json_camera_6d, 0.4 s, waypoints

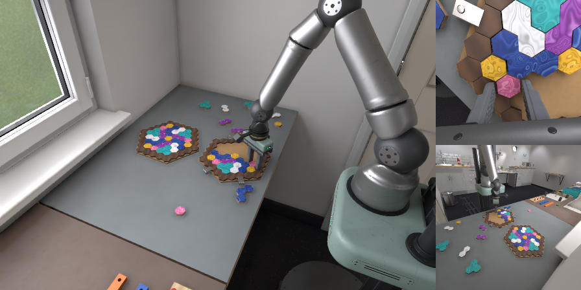R 136 63 1095, -3 79 62, -59 -51 62, 34. Base. Camera 748, 3 -79 -62
{"arm": {"position": [0.136, 0.063, 1.095], "rotation": [-0.805, 0.348, -0.480, -0.593, -0.511, 0.622], "gripper": 0.034}, "base": [0.000, 0.000, 0.000]}

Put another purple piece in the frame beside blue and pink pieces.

{"arm": {"position": [0.136, 0.058, 1.090], "rotation": [-0.805, 0.348, -0.480, -0.592, -0.511, 0.623], "gripper": 0.034}, "base": [0.000, 0.000, 0.000]}
